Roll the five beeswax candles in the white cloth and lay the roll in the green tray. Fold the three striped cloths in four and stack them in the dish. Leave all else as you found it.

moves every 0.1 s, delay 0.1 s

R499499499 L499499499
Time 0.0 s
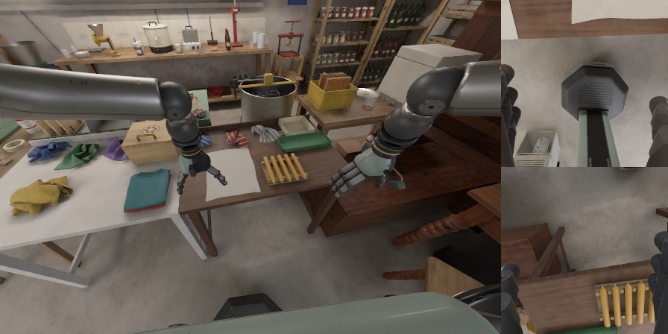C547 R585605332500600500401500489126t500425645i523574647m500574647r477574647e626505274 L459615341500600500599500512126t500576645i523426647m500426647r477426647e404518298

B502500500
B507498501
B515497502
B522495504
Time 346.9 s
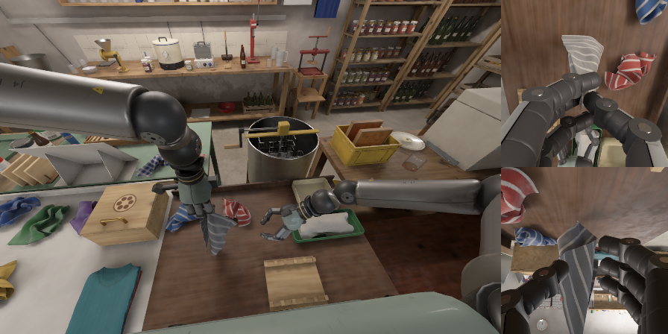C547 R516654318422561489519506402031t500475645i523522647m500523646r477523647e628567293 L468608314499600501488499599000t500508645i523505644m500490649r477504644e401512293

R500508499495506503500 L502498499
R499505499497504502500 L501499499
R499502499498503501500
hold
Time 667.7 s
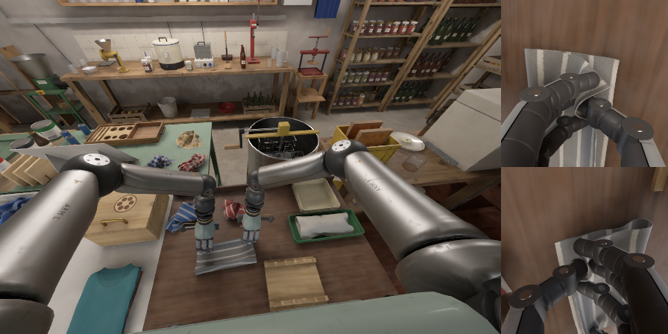C547 R497685319486591460517463409000t500494644i523501645m500511648r477499645e562572326 L454685311492592461483537591000t500502645i523502644m500487649r477499644e415569308

Rt500484501i500516502m500510499r500518502 Lt500520501i500480502m500493498r500483502
Ri500511501m500508500r500512501
Rt500494500 Lt500508500
Rt500498500 Lt500503500
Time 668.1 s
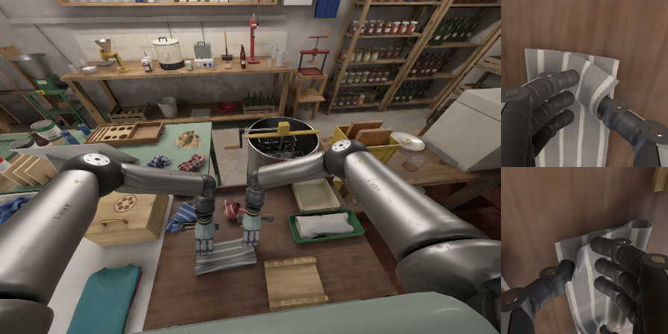C547 R497685319486591460517463409023t500479645i523518647m500519646r477518647e562572326 L454685311492592461483537591022t500520645i523482646m500481647r477481647e415569308

hold
hold
R500499501t500498500i500502500m500502500r500502500 L500499501t500501500i500498500m500498500r500498500
R500498503t500496500i500504500m500504500r500504500 L500498503t500504500i500496500m500496500r500496500
R500497505 L500497505
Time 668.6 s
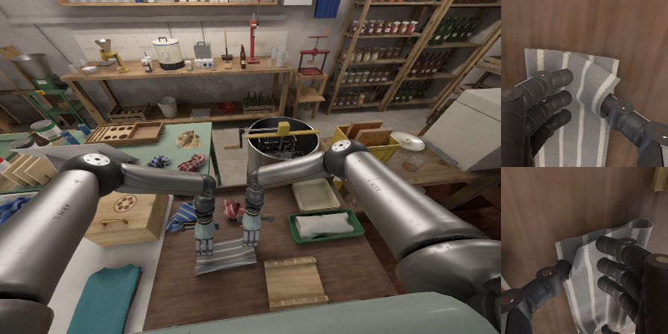C547 R497685320486591460517463409025t500478645i523520647m500521646r477521647e562572326 L454685312492592461483537591026t500522645i523479647m500479647r477479647e416568308

R499495506 L500496507501500501500t500503500
R499493507501500500500 L499493507
R499491506502500500500 L499491507502500501500
R499489505503500501500 L499490506503500501500
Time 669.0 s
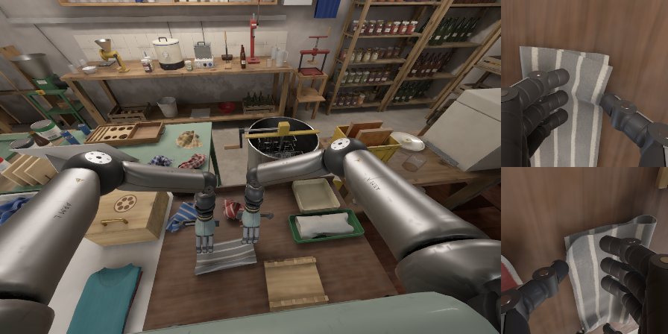C547 R497683322486591461517464408032t500475645i523523647m500524647r477524647e562570326 L454683315491592462483536592032t500525645i523476647m500476647r477476647e416566309

R499488504503500501500 L499489503503500500500
R500488502504500501500 L499487501504500500500
R500488500506500501500 L500487501506500501500
R501487499507500501500 L500487500507500502500
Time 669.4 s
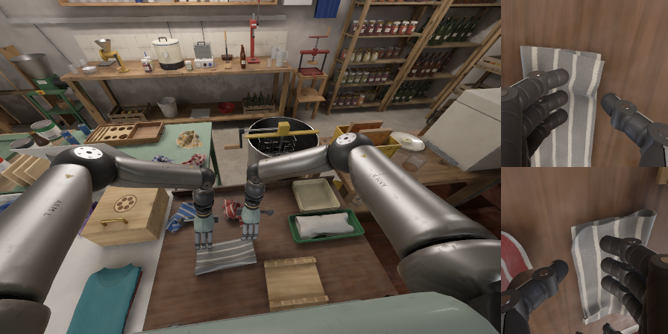C547 R496678324485593467518469407032t500475645i523524647m500524647r477524647e565566327 L453678317490594467482531594032t500526645i523476647m500476647r477476647e413562308

R500487499507500501500 L500487499507500502500
R500488499506500501500 L501488499507500501500
R500490498505500501500 L501491499506500501500
R500493499504500501500 L500493499504500501500
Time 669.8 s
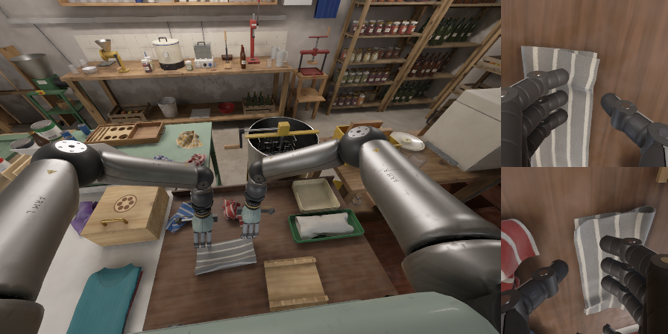C547 R496673325484596476518479404032t500475645i523524647m500524647r477524647e569562327 L453673317488597477482520596032t500526645i523476647m500476647r477476647e409558308

R500495499503500501500 L500494498502500500500
R500497499 L500497499501500500500
hold
hold
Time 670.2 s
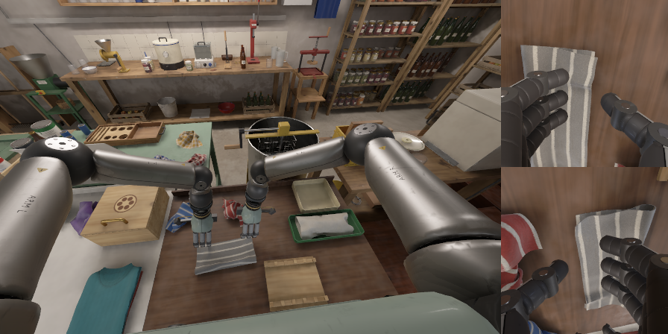C547 R496671325482596479519483403032t500475645i523524647m500524647r477524647e571561327 L453671317488597481482517597032t500526645i523476647m500476647r477476647e409557307

hold
R501499498501502499500t500497500i500504500m500503500r500503500 L499498499501500500500
R501500496501505498500t500495500i500505500m500505500r500505500 L498497500501500499500
R501500494501509498500 L497495501502500499500
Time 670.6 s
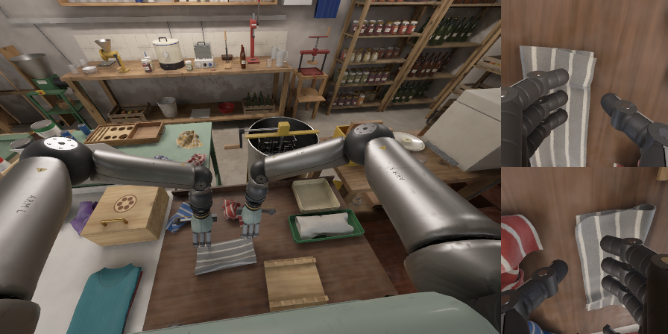C547 R496671324483597481515483403036t500473645i523526647m500526647r477526647e571561327 L453671317488598481482516597032t500526645i523476647m500476647r477476647e408557307

R501500493502512497500 L496494502503501498500
R502499492502514496500 L494493504503501498500
R502499492502515496500e498502500 L493492504503501498500
R501500492502516495500e497502500 L494492503503501498500
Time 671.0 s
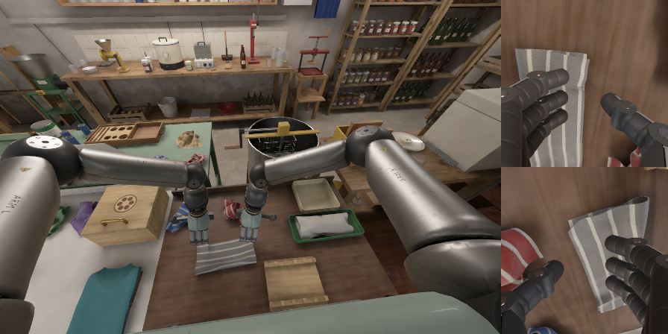C547 R497671322485598487493486401041t500470645i523528647m500529647r477529647e571563327 L450668319491599486484513598032t500526645i523476647m500476647r477476647e403554305

R501500491502516495500e496504500 L493492504504501498500
R501500491502517495500e496504500 L493492505504501497500
R501500491502516496500e492502501 L493492504503501497500
R501500491502516496500e492502501 L493492503503501498500e490493495
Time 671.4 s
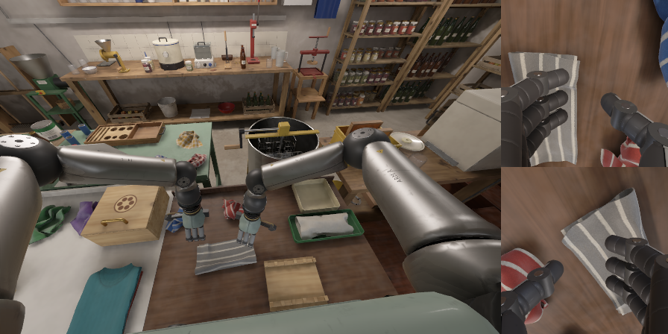C547 R498672318489599493468490406042t500470645i523528647m500529647r477529647e569564327 L447665322494599491486508599032t500526645i523476647m500476647r477476647e397552301

R502499492502517495500e492505500 L494492504504500498500
R502499492502517495500e490505500 L494492504504500498500
R502501491503516495500 L493493504503501498500
R502501491502516496500 L494492505503501498500
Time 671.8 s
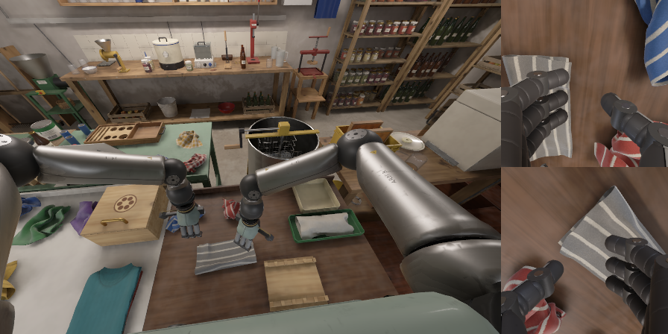C547 R498672315496600498445496417042t500470645i523528647m500529647r477529647e565565327 L444661324497600496487503599032t500526645i523476647m500476647r477476647e392548298

R501501492501516496500 L493492505503501498500
R501502494501515497500 L491491506
R501502495501515499500 L489489509501500499500
R502503495500514500500 L488489511501500499500
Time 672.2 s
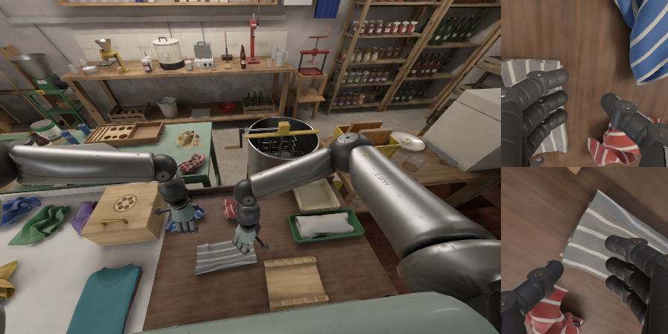C547 R499673313499600500426500432042t500470645i523528647m500529647r477529647e563568327 L440658327500600499487501599032t500526645i523476647m500476647r477476647e388546295

R502504496500514500500 L487489512
R502505496500514501500 L487489512
R501505496500513501500 L487489512
R501504496500513501500 L487489512
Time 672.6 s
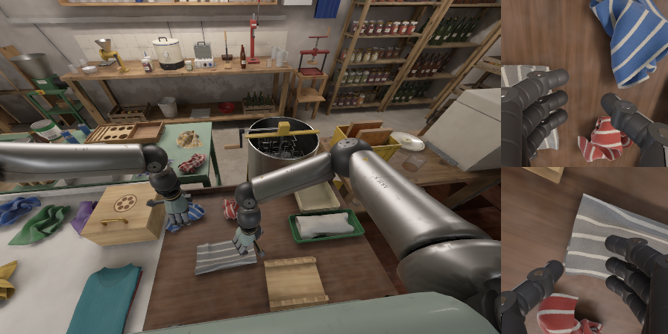C547 R499675311499600500414499450042t500470645i523528647m500529647r477529647e565572326 L434653333500600500488500599032t500526645i523476647m500476647r477476647e385543292

R501504497500513501500 L487489512
R501504496500514501500 L487489511
R501504496500513501500e502503499 L487489511
R502504496500512501500 L488490511
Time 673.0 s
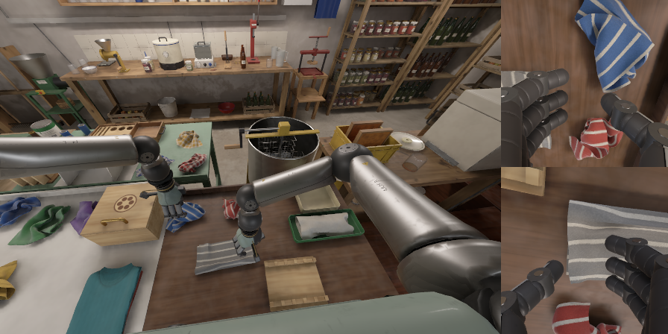C547 R499677310497600500405497468042t500470645i523528647m500529647r477529647e566574325 L428649339500600500488500599032t500526645i523476647m500476647r477476647e384541290

R501503497500510501500 L491491509
R501503497500508501500 L493493506
R501502498500505500500 L496495503
R501500499500503500500 L498497501
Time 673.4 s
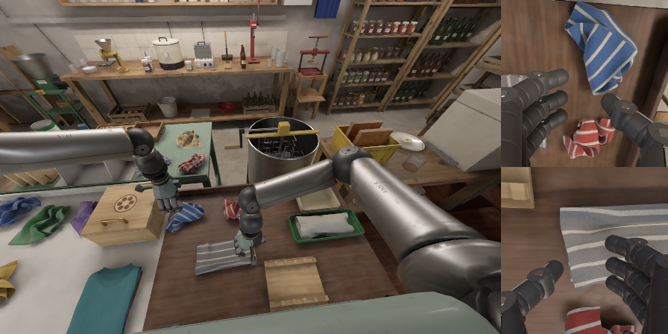C547 R499679309497600500402497480042t500470645i523528647m500529647r477529647e567576325 L424646342500600500488500599032t500526645i523476647m500476647r477476647e384540290

R501499499
hold
hold
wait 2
R501501499
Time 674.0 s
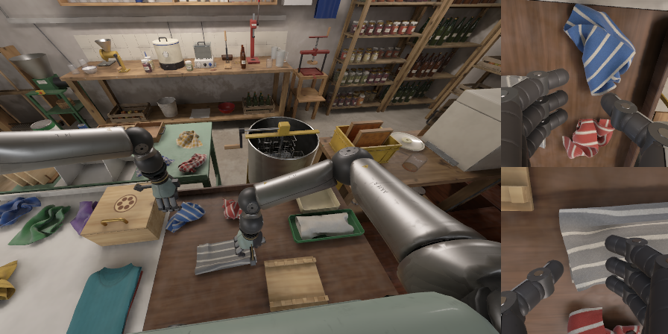C547 R499679309497600500402497481042t500470645i523528647m500529647r477529647e567576325 L424646342500600500488500599032t500526645i523476647m500476647r477476647e384540290

R501502500
R501504500500499500500
R502506499
R502508499499499500500
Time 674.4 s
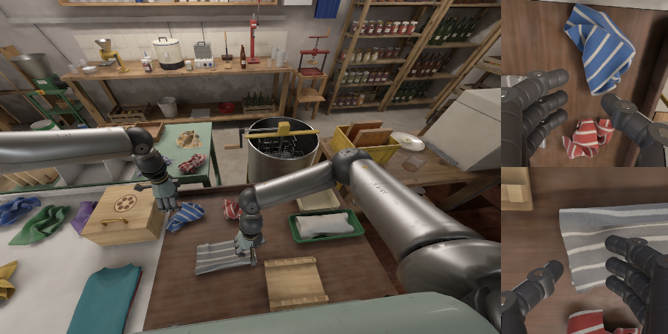C547 R500681309497600500402497480042t500470645i523528647m500529647r477529647e567578324 L424646342500600500488500599032t500526645i523476647m500476647r477476647e384540290

R501508500
R501508499500499500500
R502508499
R501508499
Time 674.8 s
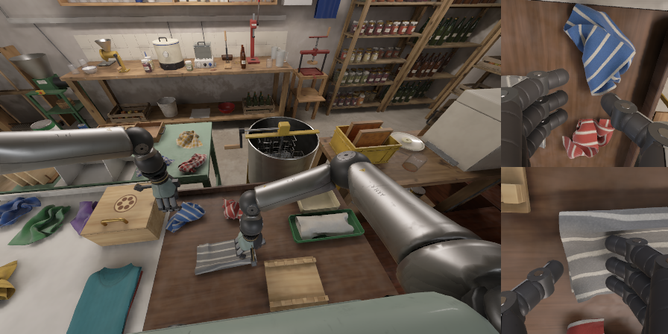C547 R500685310497600499402497479042t500470645i523528647m500529647r477529647e567580323 L424646342500600500488500599032t500526645i523476647m500476647r477476647e384540290

R501507499
R501505499
R501503499
hold
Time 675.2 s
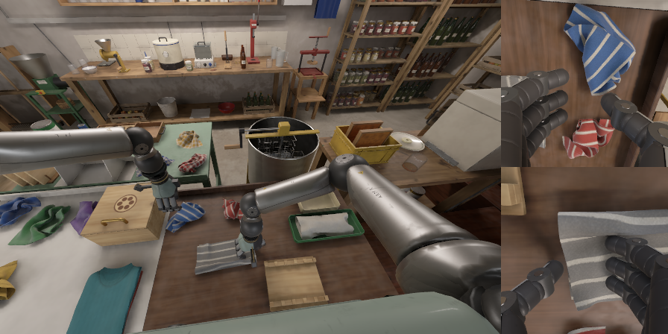C547 R500687310497600499402497479042t500470645i523528647m500529647r477529647e566581323 L424646342500600500488500599032t500526645i523476647m500476647r477476647e384540290

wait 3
R501500500
R501502500
R501503499
R500503498
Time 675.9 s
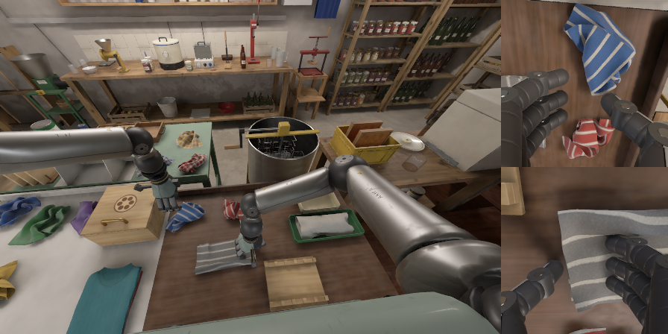C547 R500688310497600499402497479042t500470645i523528647m500529647r477529647e566582323 L424646342500600500488500599032t500526645i523476647m500476647r477476647e384540290

R501503499
R501503499
Ri500501500r500501500
hold
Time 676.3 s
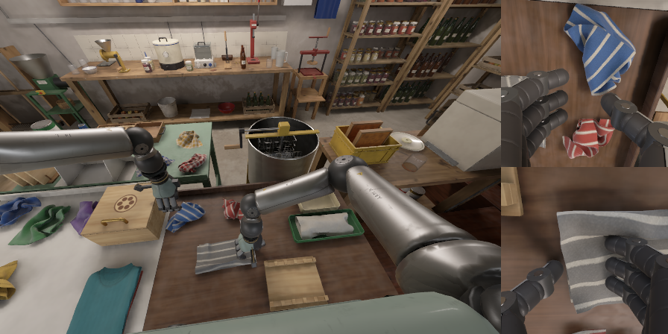C547 R500688310497600499402497479041t500470645i523528646m500528646r477528646e566582323 L424646342500600500488500599032t500526645i523476647m500476647r477476647e384540290

L501499500
hold
Ri500501500
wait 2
Rt500501500
R500502498t500504499i500498500m500498500r500498500
R499502498t500507499i500496500m500496500r500496500
R498502498t500511497i500495499m500495499r500495499
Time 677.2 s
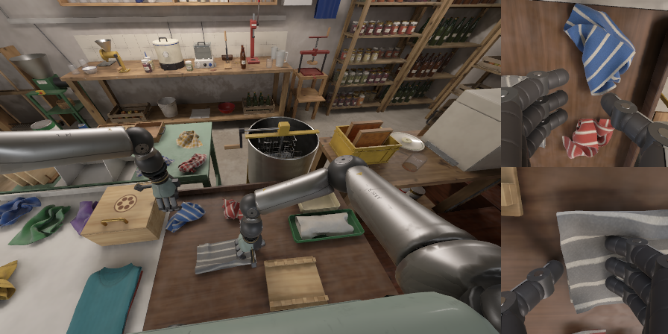C547 R499688310497600499402497479038t500472644i523527646m500527646r477527646e566582323 L424646342500600500488500599032t500526645i523476647m500476647r477476647e384540290

R499502498t500508498
R499502498t500509498i500495499m500495499r500495499
R499502499
R500502499t500505499i500496500m500496500r500496500
